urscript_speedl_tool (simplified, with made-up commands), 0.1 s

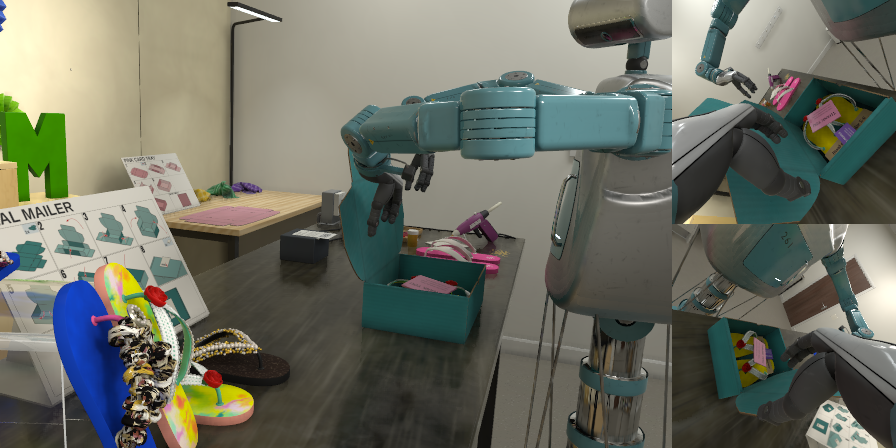R 206 177 1482, -21 96 -17, 25 -11 -96, 71, tips 15 4 124, 21 90 125, 4 90 125. L 96 209 1128, -9 97 21, -45 15 -88, 70, tips 15 -4 125, 21 -89 126, 5 -90 125. Base. Camera 1337, 1 19 98, 100 -4 0

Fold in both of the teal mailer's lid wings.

right: speedl(in_tool([0.000, 0.000, 0.000, 0.00, 0.00, 0.00]), a=5)
right: rq_move(66)
right: set_thumb([0.000, 0.000, 0.000])
right: set_index([0.000, 0.000, 0.000])
right: set_middle([0.000, 0.000, 0.000])
left: speedl(in_tool([-0.029, 0.038, -0.048, 0.11, -0.04, 0.74]), a=5)
left: rq_move(68)
left: set_thumb([0.000, 0.000, 0.000])
left: set_index([0.000, 0.000, 0.000])
left: set_middle([0.000, 0.000, 0.000])
set_base([0.000, 0.000, 0.00])
